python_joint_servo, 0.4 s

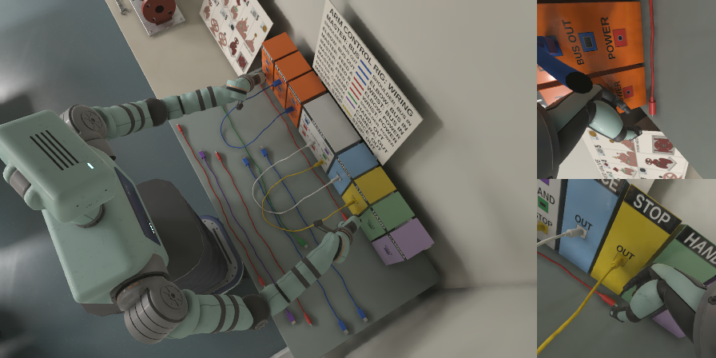R joints 30 24 -10 72 50 -58 27, 601 -247 884, 12 26 -96, 99 1 13, 22, tips 12 15 105, 13 63 106, 5 36 63. L joints 32 26 -16 63 -4 -58 17, 611 414 877, 16 75 -64, -98 21 0, 17, tips 12 -19 105, 13 -60 106, 6 -37 62. Torso joints 345. Base. Camera 247 -331 2058, 16 28 -95, 87 -49 1
right.servo_j([0.520, 0.427, -0.178, 1.259, 0.880, -1.005, 0.469])
right.gripper.move(0.022)
right.move_thumb(0.012, 0.015, 0.105)
right.move_index(0.013, 0.063, 0.106)
right.move_middle(0.005, 0.036, 0.063)
left.servo_j([0.553, 0.448, -0.276, 1.097, -0.065, -1.005, 0.294])
left.gripper.move(0.017)
left.move_thumb(0.012, -0.019, 0.105)
left.move_index(0.013, -0.060, 0.106)
left.move_middle(0.006, -0.037, 0.062)
torso.move(0.345)
base.move(0.000, 0.000, 0.000)

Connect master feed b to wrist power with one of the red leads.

right.servo_j([0.533, 0.411, -0.188, 1.213, 0.860, -0.959, 0.443])
right.move_thumb(0.012, 0.016, 0.105)
right.move_index(0.012, 0.063, 0.105)
left.servo_j([0.587, 0.431, -0.284, 1.024, -0.099, -0.974, 0.320])
left.move_thumb(0.013, -0.019, 0.105)
